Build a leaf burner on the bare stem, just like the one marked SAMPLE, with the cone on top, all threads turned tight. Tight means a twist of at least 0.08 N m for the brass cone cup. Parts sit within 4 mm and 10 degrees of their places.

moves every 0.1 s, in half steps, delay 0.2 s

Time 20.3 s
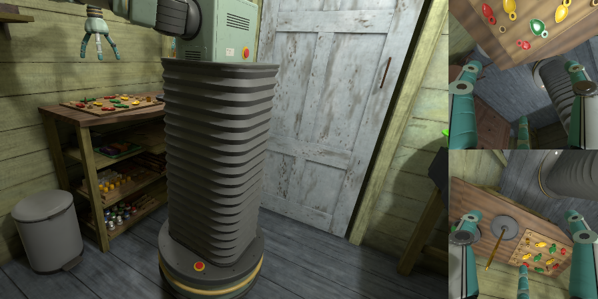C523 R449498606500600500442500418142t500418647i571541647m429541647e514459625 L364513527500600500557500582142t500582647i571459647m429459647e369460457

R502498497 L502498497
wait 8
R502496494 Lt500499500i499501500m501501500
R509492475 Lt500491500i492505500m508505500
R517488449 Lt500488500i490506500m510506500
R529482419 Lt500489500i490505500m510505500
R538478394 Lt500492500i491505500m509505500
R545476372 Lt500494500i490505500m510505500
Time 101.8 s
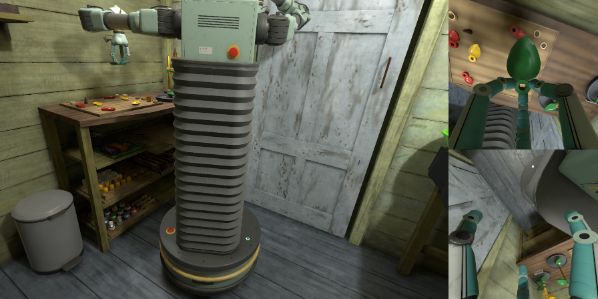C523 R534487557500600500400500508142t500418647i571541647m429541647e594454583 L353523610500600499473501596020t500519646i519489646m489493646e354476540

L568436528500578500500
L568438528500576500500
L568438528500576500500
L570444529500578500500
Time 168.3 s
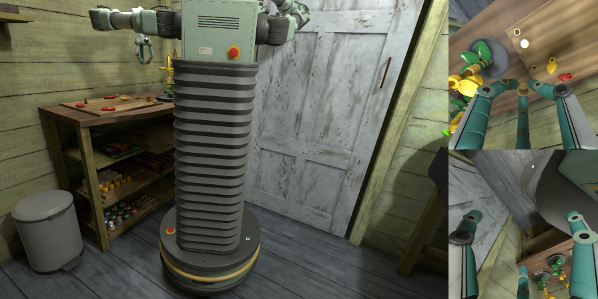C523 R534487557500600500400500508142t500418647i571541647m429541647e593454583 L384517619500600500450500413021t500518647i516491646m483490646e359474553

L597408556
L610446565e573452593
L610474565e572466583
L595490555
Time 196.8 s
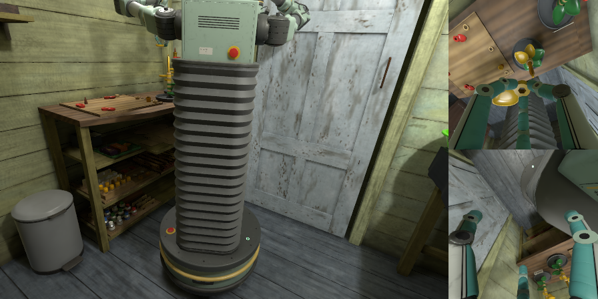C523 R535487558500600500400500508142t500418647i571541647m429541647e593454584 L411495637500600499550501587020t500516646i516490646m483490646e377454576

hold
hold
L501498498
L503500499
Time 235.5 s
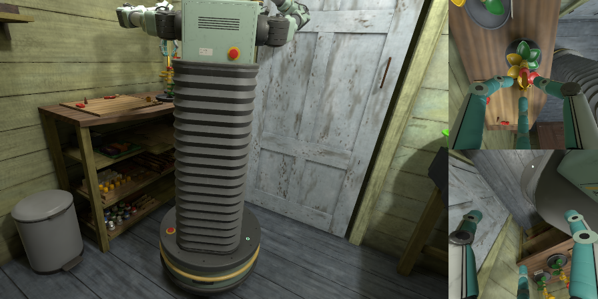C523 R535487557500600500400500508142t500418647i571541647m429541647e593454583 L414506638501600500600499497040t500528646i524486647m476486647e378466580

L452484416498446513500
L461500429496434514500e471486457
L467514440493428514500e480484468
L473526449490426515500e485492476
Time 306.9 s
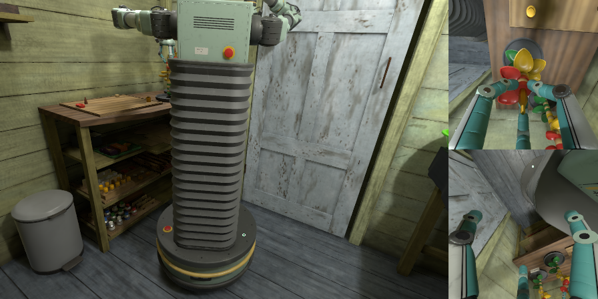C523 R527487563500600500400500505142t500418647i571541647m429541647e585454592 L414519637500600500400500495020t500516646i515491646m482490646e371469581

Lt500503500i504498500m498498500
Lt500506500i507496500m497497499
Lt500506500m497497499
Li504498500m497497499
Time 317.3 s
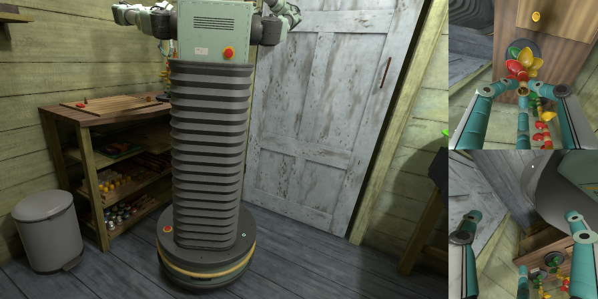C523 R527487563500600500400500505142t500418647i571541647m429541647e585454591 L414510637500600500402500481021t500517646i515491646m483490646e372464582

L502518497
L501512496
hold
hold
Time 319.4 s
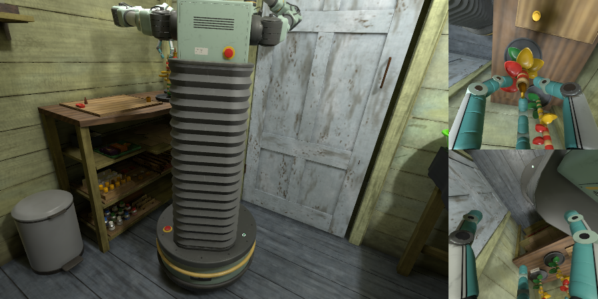C523 R527487563500600500400500505142t500418647i571541647m429541647e585454591 L414512637500600500402500481041t500528646i525485647m475486647e372466582

L430450428
L407480408
L396504399
L396528396
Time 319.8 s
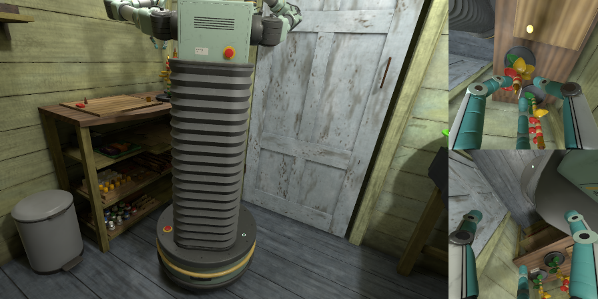C523 R528487563500600500400500505142t500418647i571541647m429541647e585454591 L405498628500600501402500481041t500528646i525485647m475486647e367459574

L399546396
L404560399
L408568404
L411576406
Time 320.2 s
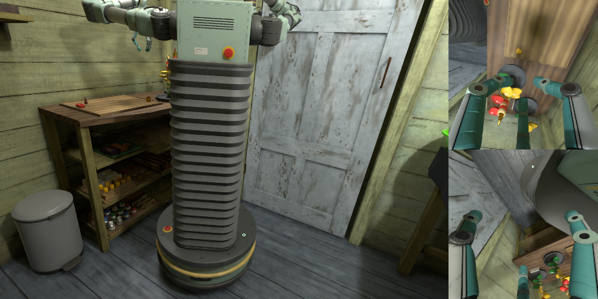C523 R527487563500600500400500505142t500418647i571541647m429541647e585454591 L385504609500600501402501481041t500528646i525485647m475486647e353465553

L410580408499498502500
L410582408
L411582409
L411582409e505546391
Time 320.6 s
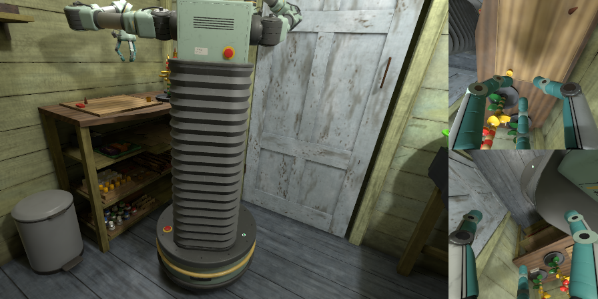C523 R527487563500600500400500505142t500418647i571541647m429541647e585455591 L368519592500600500402500480041t500528646i525485647m475486647e346476530

L411582409e511544392
L413582410500498500500e516540398
L411582409e520536410
L411582409
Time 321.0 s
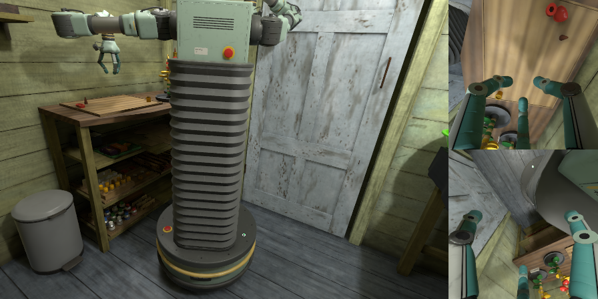C523 R527487563500600500400500505142t500418647i571541647m429541647e585455591 L353533577500600500402500480041t500528646i525485647m475486647e346485508

L413582410
L417576415
L424568422
L438556433
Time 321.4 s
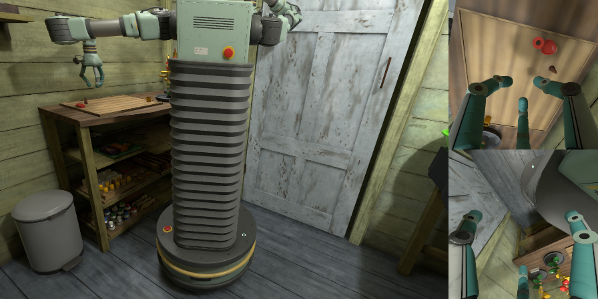C523 R527487563500600500400500505142t500418647i571541647m429541647e586455591 L334551559501600500402501479041t500528646i525485647m475486647e350491492

L453544448e511518479
L473526468e507514490
Le503512499
L499498497
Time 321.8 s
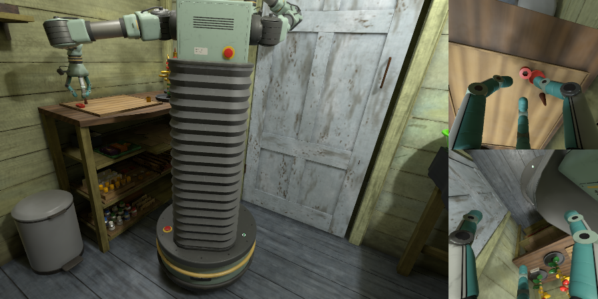C523 R527487563500600500400500505142t500418647i571541647m429541647e586455591 L322562548501600500402501479041t500528646i525485647m475486647e353494485

hold
hold
L504512498500496500500
L507528497500494500500
L507540497500494500500
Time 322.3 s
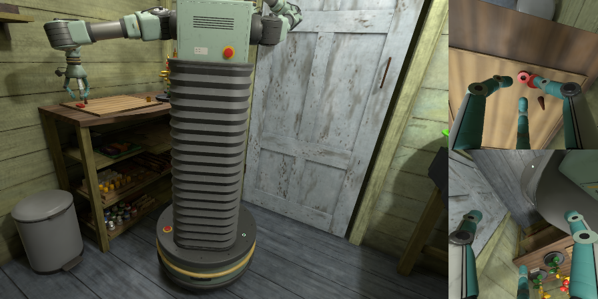C523 R527487563500600500400500505142t500418647i571541647m429541647e586455591 L322562547500600500402500479041t500528646i525485647m475486647e353495484

L504542498502496501500
L503538499
L503528499
L502516497
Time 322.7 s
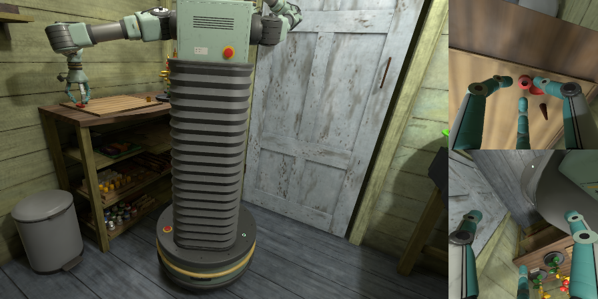C523 R527487563500600500400500505142t500418647i571541647m429541647e586455591 L322569547500600500403500476041t500528646i525485647m475486647e354498485

hold
hold
hold
Lt500496500i497502500m504502500
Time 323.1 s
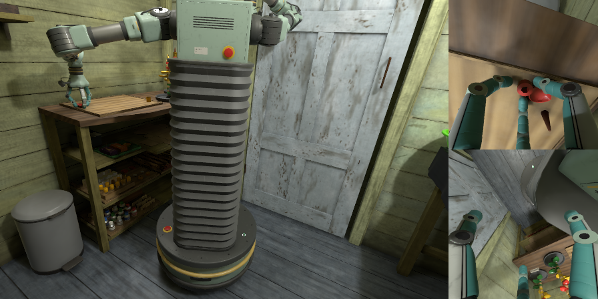C523 R527487563500600500400500505142t500418647i571541647m429541647e586455591 L322574547500600501403500476041t500528646i525485646m475486647e354500485

Lt500495500i496503500m504503500
Lm504503500
Lt500495500i496503500m504503500
L503496499t500495500i496502500m504502500
Lt500495500i496502500m505502500
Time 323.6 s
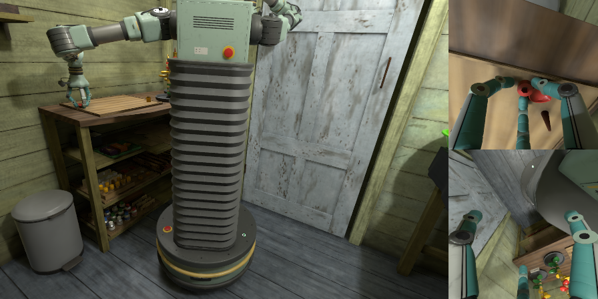C523 R527487563500600500400500505142t500418647i571541647m429541647e586455591 L322574547500600501403500476033t500524646i522488646m479488647e354500485

Lt500495500i496502500m502501500
Lt500500499i496502500m500500499
Lt500501499i496502500
Lt500501500i496503500
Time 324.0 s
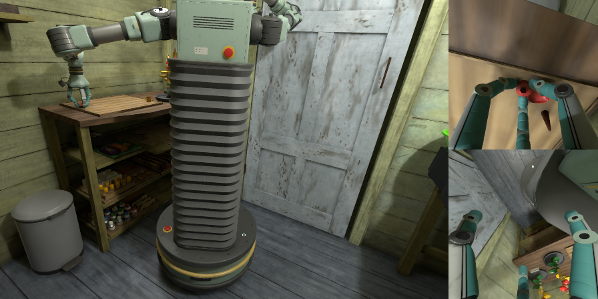C523 R527487563500600500400500505142t500418647i571541647m429541647e586455591 L322574547500600501403500476024t500519647i517490647m482489647e354500485

Li499501500m501501500
Lt500496499i495503497m505503498
Lt500493497i491505495m510506496
Lt500491496i489506494m511507495
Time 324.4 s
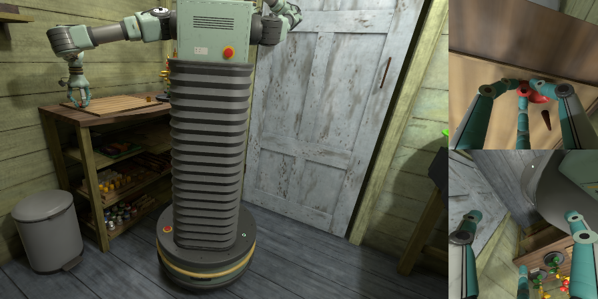C523 R527487563500600500400500505142t500418647i571541647m429541647e586455591 L322573547500600501403500476023t500520647i515492647m482489646e354500485

hold
Li490505495
Lt500495498i494503497m507504497
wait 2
L501478498
L501454498e496484499
L507428504e494474498
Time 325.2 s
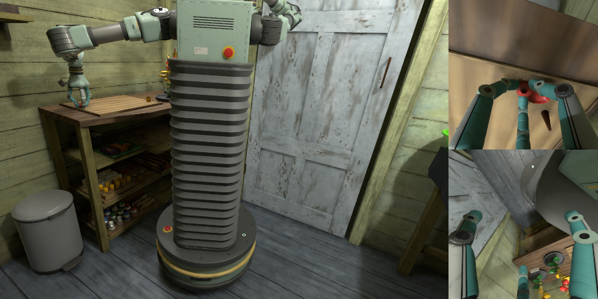C523 R527487563500600500400500505142t500418647i571541647m429541647e586455591 L322574547500600501403500476021t500519646i514492646m483490646e354500485

L517410511500502500500e492468502
L539402535500508500500
L561402557500516500500i492504496m508505496
L579406576498526499500t500493497i491505495m509505495
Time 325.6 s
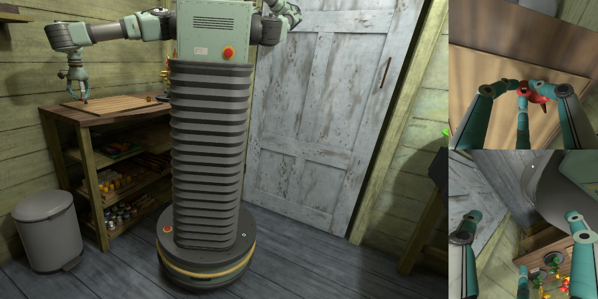C523 R527487563500600500400500505142t500418647i571541647m429541647e586455591 L323565548500600501403500476021t500519646i514492646m483490646e353496484

L588410584498536499500t500492497i490505495m510506495
L592412589500544500500e473464578
L593414587500548500500e476470585
L593414587500548500500t500494497i492504496m508505496e478472596
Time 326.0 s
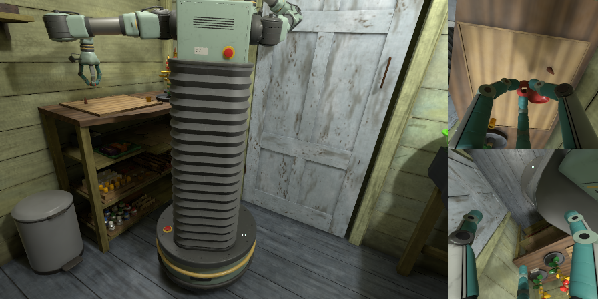C523 R527487563500600500400500505142t500418647i571541647m429541647e586455591 L336545561500600500400500491020t500519646i514493646m483490646e349488491

L592412586500548500500t500493497i491505496m509506496
L592412589500548500500t500495498i494503497m507504497
L593414587499550497500
L593414587499550497500
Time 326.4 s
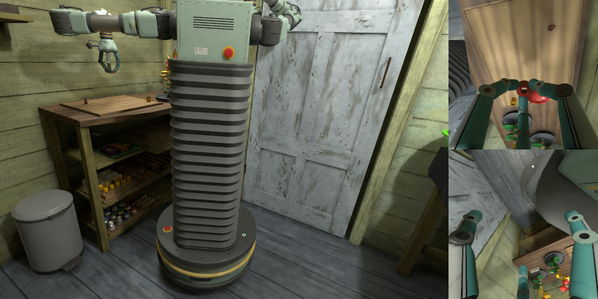C523 R527487563500600500400500505142t500418647i571541647m429541647e586455591 L351532575499600500402499518020t500519646i514492646m483490646e345482508

L592414586501550498500
L592412589500548500500
L593414587500548500500
L596422591500548500500e544444629
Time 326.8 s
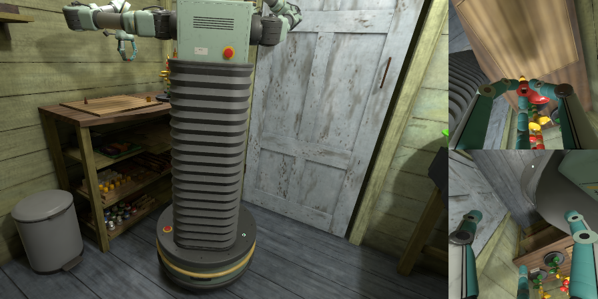C523 R527487563500600500400500505142t500418647i571541647m429541647e585455591 L370514594500600500414500551021t500519646i514492646m483490646e346476531

L599432593501548498500
L603446598500546500500
L605460599502542501500
L601476594502532501500
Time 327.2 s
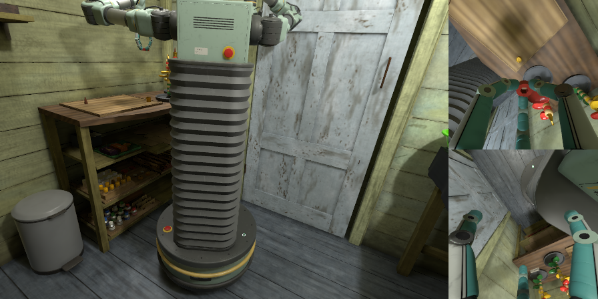C523 R527487563500600500400500505142t500418647i571541647m429541647e585455591 L388500611500600499434501575021t500519646i514492646m483490646e353466555

L593488587503522499500
L577494572501512498500t500493497i492504496m508505496
L561496557501506498500i491505496m510506496
L536498533t500492496m510506495
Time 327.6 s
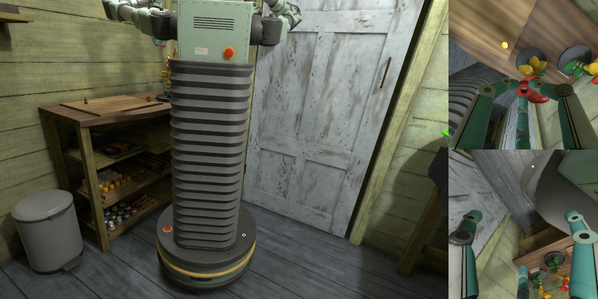C523 R527487563500600500400500505142t500418647i571541647m429541647e585454591 L406495629500600499452501588021t500519646i514492646m483490646e367459575

L516498513t500495498i494503497m507504497
hold
hold
hold
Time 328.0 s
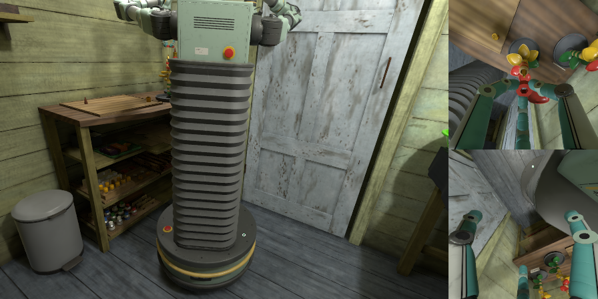C523 R528487563500600500400500505142t500418647i571541647m429541647e585454591 L414495637500600499455501589020t500519646i514492646m483490646e375458583

L502512497503500502500
L502528497504500505500
L502542497
L502546497
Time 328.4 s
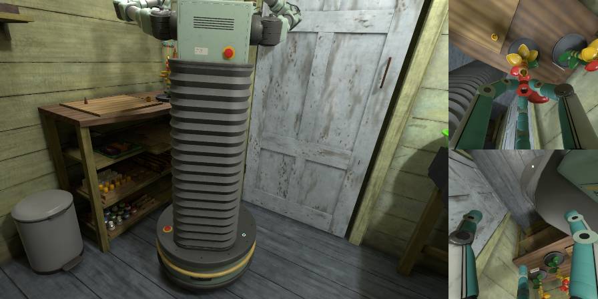C523 R527487563500600500400500505142t500418647i571541647m429541647e585454591 L414496637500600500455500589021t500519646i514492646m483490646e375458583

L502548497
L502548497
L502540497
L501530498
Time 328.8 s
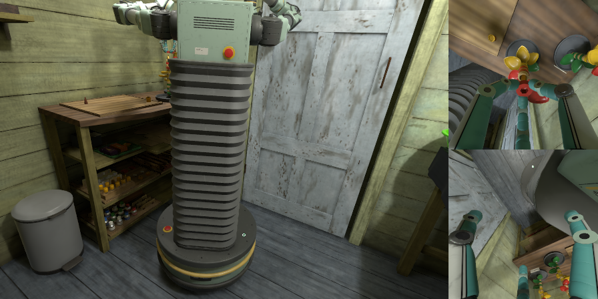C523 R527487563500600500400500505142t500418647i571541647m429541647e585454591 L414503637498600501455498589021t500519646i514492646m483490646e373464583

L501520498
L501514498
hold
hold
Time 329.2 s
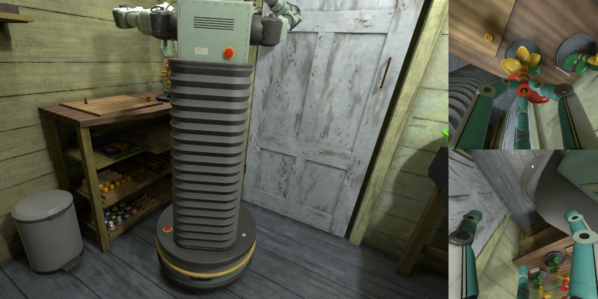C523 R527487563500600500400500505142t500418647i571541647m429541647e585454591 L414512637499600501455498589021t500519646i514492646m483490646e372468583

hold
hold
hold
hold
Lt500497499i497501499m504503498
